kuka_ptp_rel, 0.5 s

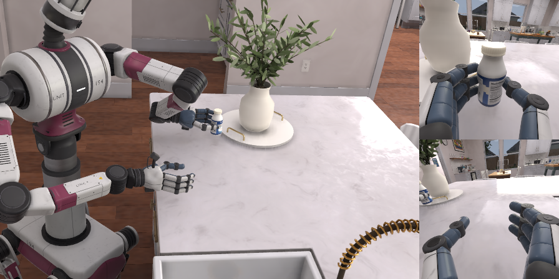R joints 53 28 98 106 160 -17 167, 526 127 100, 51 86 -9, 86 -51 -2, 69, tips 0 -44 145, 23 43 147, 0 42 146, -23 43 147. L joints 95 6 -28 139 23 116 132, 374 504 91, 83 55 -9, 56 -83 0, 34, tips 0 29 144, 23 -25 146, 0 -23 146, -23 -23 146. Torso joints 269. Camera 1357 -950 1032, -49 71 -50, 79 60 8

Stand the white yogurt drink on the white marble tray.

R: PTP_REL {A1 -0.12, A2 0.01, A3 0.06, A4 -0.08, A5 -0.08, A6 0.11, A7 0.02}
R: GRIP(69.8)
L: PTP_REL {A1 -14.17, A2 2.39, A3 -13.60, A4 -2.14, A5 4.59, A6 -0.85, A7 21.98}
L: GRIP(19.7)
